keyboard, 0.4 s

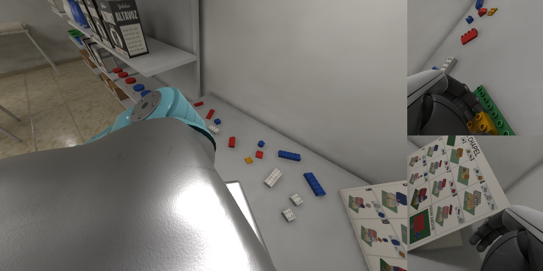R 449 346 -289, 0 100 0, 88 0 48, 51, tips 15 14 124, 21 80 125, 4 79 125. L -165 556 447, 2 100 -1, -95 2 -30, 25, tips 15 -26 124, 23 -67 125, 5 -67 124. Base. Head 78 49. Camera 583, 0 75 66, 100 0 0

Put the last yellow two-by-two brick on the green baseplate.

L> d1 r6 s1 x12 thumb -2 33 12 index 2 -16 5 middle 0 -15 6
